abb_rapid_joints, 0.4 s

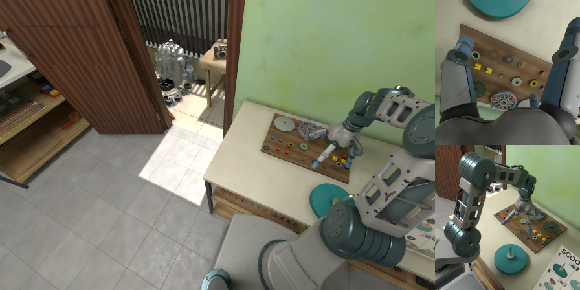R joints 36 -39 18 109 1 53 -65, 557 -84 925, -1 -1 -100, 39 92 -1, 160, tips 0 -93 158, 124 0 138, 0 93 158, -124 0 138. Torso joints 582. Base. Camera 5 192 1543, 51 23 -83, 41 -91 0
MoveAbsJ [36.2,-38.8,18.3,109.0,0.6,53.4,-64.9], vmax, fine, tool0;
g_MoveTo 160.4;
Set_thumb [0.0,-93.3,157.5];
Set_index [124.1,0.0,138.1];
Set_middle [0.0,93.1,157.6];
Set_ring [-124.0,0.0,138.1];
Set_torso [582.4];
Set_base [0.0,0.0,0.0];

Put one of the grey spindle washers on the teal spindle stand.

MoveAbsJ [36.6,-39.3,19.3,110.8,-0.1,50.0,-62.6], vmax, fine, tool0;
Set_index [124.0,0.0,137.5];
Set_ring [-123.9,0.0,137.5];
